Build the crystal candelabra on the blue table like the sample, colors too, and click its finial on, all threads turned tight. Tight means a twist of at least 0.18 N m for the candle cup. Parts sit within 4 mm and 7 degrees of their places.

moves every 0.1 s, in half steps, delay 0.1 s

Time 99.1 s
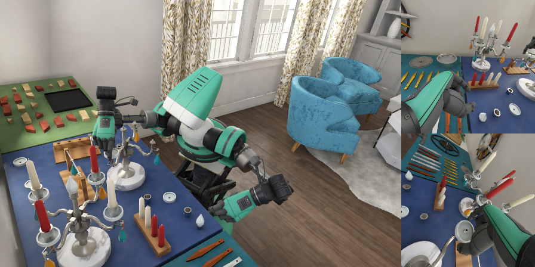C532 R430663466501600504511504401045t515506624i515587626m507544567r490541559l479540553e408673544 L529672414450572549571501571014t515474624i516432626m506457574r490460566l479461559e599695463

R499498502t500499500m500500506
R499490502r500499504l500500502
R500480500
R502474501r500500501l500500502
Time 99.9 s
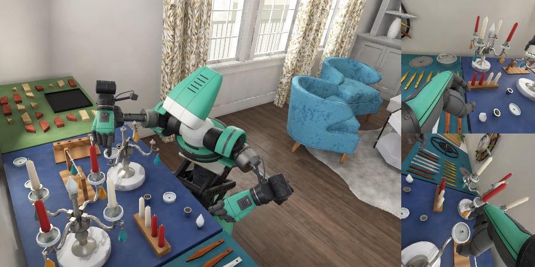C532 R430657465501600504511504401047t515504624i515589626m507543574r490540566l478539559e410669543 L529672414450572549571501571014t515474624i516432626m506457574r490460566l479461559e599695463

R454498516499516497500
R422510528498524495500
R401516535496530492500
R388522541494536492500e458528564
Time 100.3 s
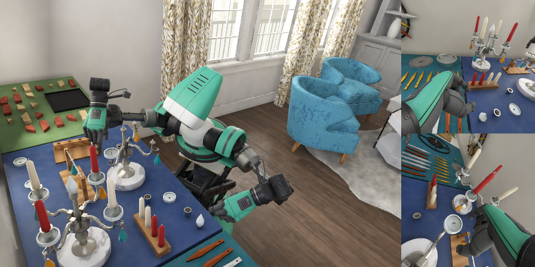C532 R419657469503600502499502400047t515504624i515589626m507543574r490540566l478539559e408670546 L530672414450572549571501571014t515474624i516432626m506457574r490460566l479461559e599695463

R383526544494538492500 Le498502499
R383530548494538492500
R384536546494538492500
R386538547494540492500
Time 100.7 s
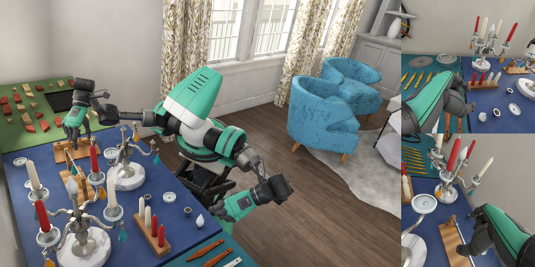C532 R396663478510599496473499404047t515504624i515589626m507543574r490540566l478539559e400676558 L530672414450572549571501571014t515474624i516432626m506457574r490460566l479461559e599695463

R388540547494540492500
R390544548494540492500e483524562
R390548548494542492500
R390552548494544492500
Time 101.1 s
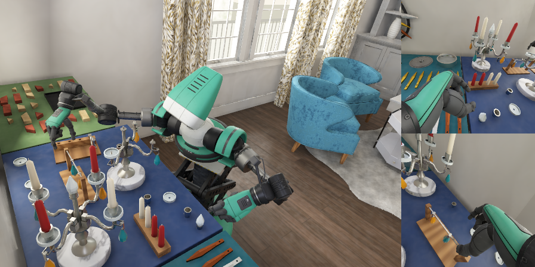C532 R374672486514598489448498415047t515504624i515589626m507543574r490540566l478539559e396682570 L529672414450572549571501571014t515474624i516432626m506457574r490460566l479461559e599695463

R392554547494544494500
R394556548496544494500
R396558548496546494500
R399560547494546494500
